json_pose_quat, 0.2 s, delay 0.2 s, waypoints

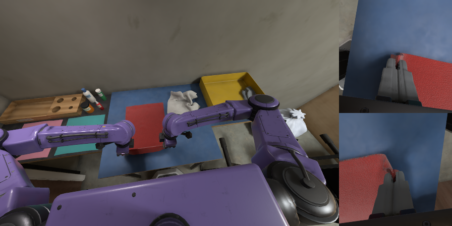R 296 -14 67, -9 20 -97, -100 -4 9, 5. L 292 206 68, -9 29 -95, 100 5 -8, 4. Base. Head -8 58. Camera 118 -10 673, 53 -7 -85, -14 -99 0
{"right": {"position": [0.296, -0.014, 0.067], "rotation": [0.041, -0.714, 0.691, 0.105], "gripper": 0.005}, "left": {"position": [0.292, 0.206, 0.068], "rotation": [0.138, -0.687, -0.710, -0.074], "gripper": 0.004}, "base": [0.000, 0.000, 0.000], "head": [-0.141, 1.011]}

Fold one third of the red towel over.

{"right": {"position": [0.370, -0.012, 0.087], "rotation": [-0.016, -0.714, 0.681, 0.162]}, "left": {"position": [0.367, 0.211, 0.088], "rotation": [0.095, -0.692, -0.712, 0.075]}, "base": [0.000, 0.000, 0.001], "head": [-0.157, 1.008]}
